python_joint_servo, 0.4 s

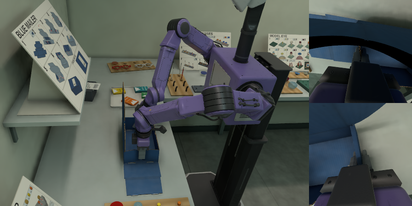R joints 129 -9 32 104 -75 -38 112, 509 -33 854, 42 -7 -90, -3 -100 6, 15. L joints 119 30 37 100 -50 -61 63, 502 187 855, 0 0 -100, -5 -100 0, 7. Torso joints 737. Base. Camera 626 987 1661, -17 -82 -54, -99 15 8
right.servo_j([2.248, -0.162, 0.555, 1.809, -1.311, -0.655, 1.950])
right.gripper.move(0.015)
left.servo_j([2.084, 0.527, 0.644, 1.751, -0.868, -1.061, 1.106])
left.gripper.move(0.007)
torso.move(0.737)
base.move(0.000, 0.000, 0.000)

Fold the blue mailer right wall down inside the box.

right.servo_j([2.209, -0.185, 0.536, 1.781, -1.331, -0.649, 1.970])
right.gripper.move(0.013)
left.servo_j([2.068, 0.519, 0.644, 1.737, -0.868, -1.060, 1.100])
left.gripper.move(0.000)
torso.move(0.736)
